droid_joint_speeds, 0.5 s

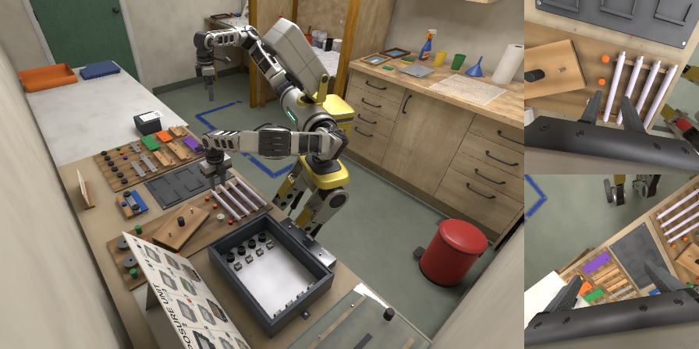R joints 149 45 -125 97 -51 97 -138, 397 -244 344, 0 0 -100, 0 100 0, 110. L joints 117 25 -123 99 -68 67 -5, 441 100 119, 0 0 -100, -93 -37 0, 34. Torso joints 384. Base. Camera 538 977 888, -23 -74 -64, -96 29 1

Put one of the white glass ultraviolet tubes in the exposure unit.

[0.00, 0.00, 0.00, 0.00, 0.00, 0.00, 0.00, 0.00, -0.26, 0.10, -0.10, 0.14, -0.36, -0.21, 0.15, 0.69, -0.001, 0.000, 0.000, 0.000]
